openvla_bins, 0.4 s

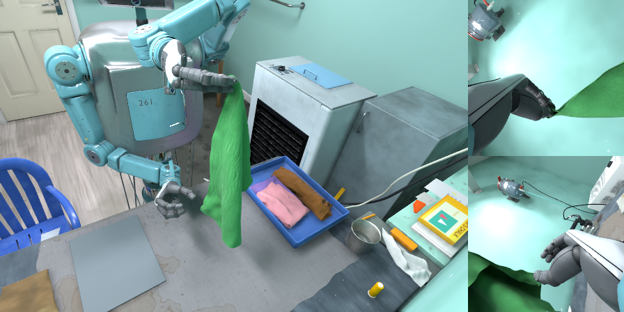R -127 121 700, 78 6 -63, -56 51 -65, 30, tips 15 24 124, 21 69 125, 4 69 125. L -12 -122 454, 96 25 -9, 20 -44 88, 0, tips 12 -41 125, 21 -46 124, 6 -50 127. Base. Camera 814, 9 -77 -64

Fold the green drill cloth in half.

130 130 129 130 133 124 80 128 128 128 128 128 128 128 128 128 128 128 128 128 128 128 0 128 128 128 128 128 128 128 128 128 128 128 128
